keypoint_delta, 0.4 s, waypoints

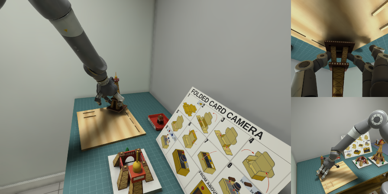R -166 404 815, 21 88 43, -91 0 42, 43, tips 0 -35 176, 30 95 176, 0 31 178, -30 95 176. Base. Camera 480, 2 40 92, 100 -5 0

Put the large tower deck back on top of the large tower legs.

R506479486485502504511502492t500512497i500500500m500480494r500500500 B499500500
